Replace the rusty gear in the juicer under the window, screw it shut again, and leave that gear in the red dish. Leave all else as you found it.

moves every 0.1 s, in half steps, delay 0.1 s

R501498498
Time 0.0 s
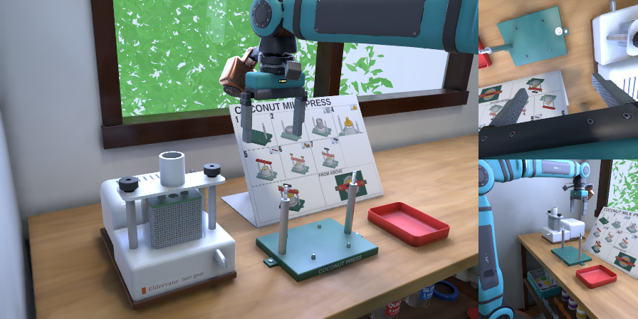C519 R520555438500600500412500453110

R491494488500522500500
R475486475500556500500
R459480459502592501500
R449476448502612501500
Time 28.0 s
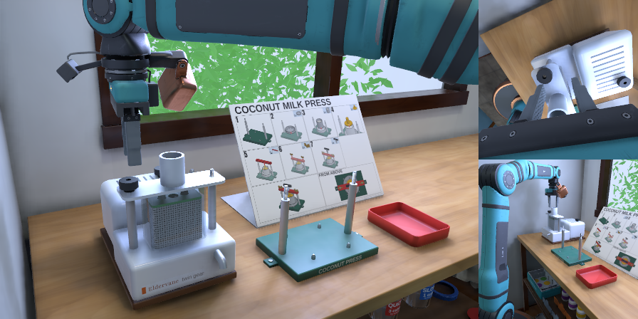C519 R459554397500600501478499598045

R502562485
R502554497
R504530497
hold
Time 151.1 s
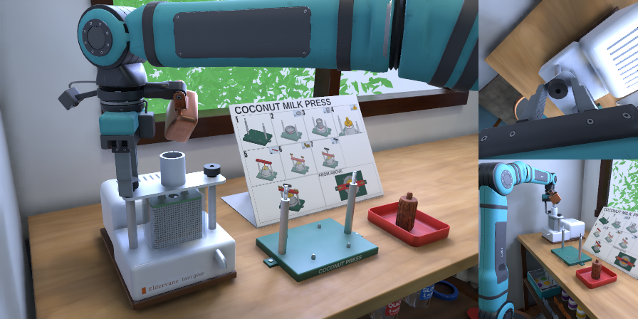C519 R458565394500600500492500600042

R503480499
R503450499
R512414495500494500518
R526386490500482500500
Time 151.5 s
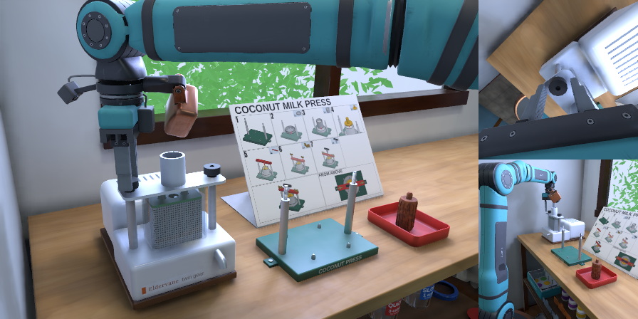C519 R458559394500600500492500600050

R555386480500462500500
R585404467500440500500
R610434459500420500500
R626462451500408500500
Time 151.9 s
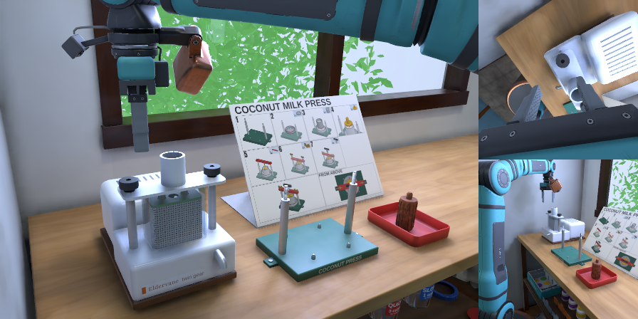C519 R472542389500600500458500591060

R619480455500412500500
R602488461500426500500
R570492473500448500500
R538496485500470500500
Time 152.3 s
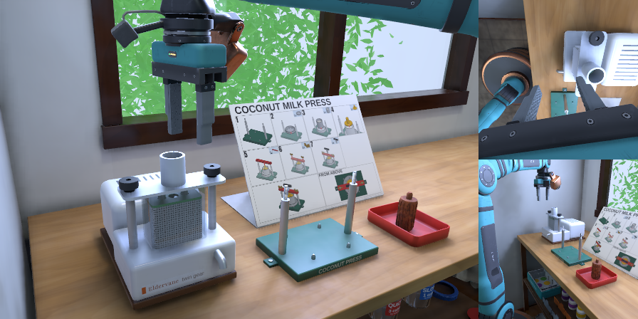C519 R487540383500600500427500568060

hold
R505498498
hold
hold
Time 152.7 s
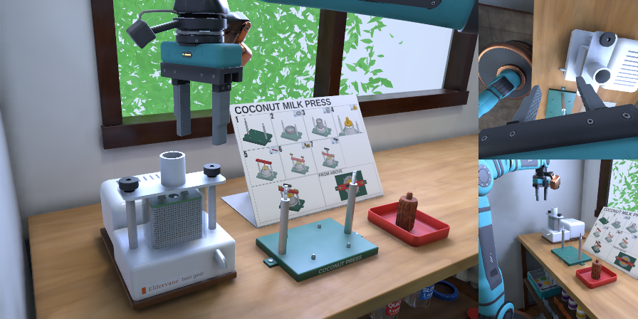C519 R489540382500600500423500564060

hold
hold
hold
hold
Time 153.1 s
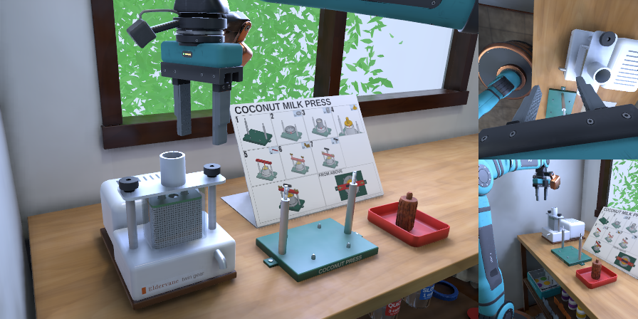C519 R489540382500600500423500564060

hold
hold
hold
hold
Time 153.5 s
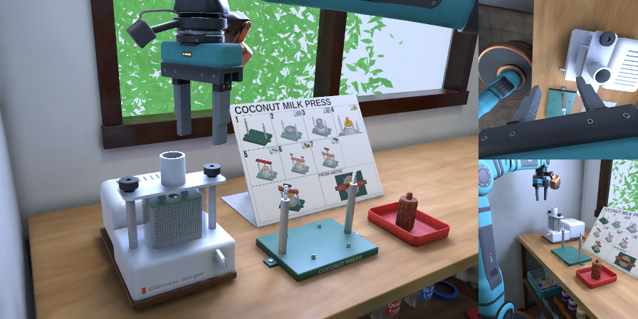C519 R489540382500600500423500564060

done
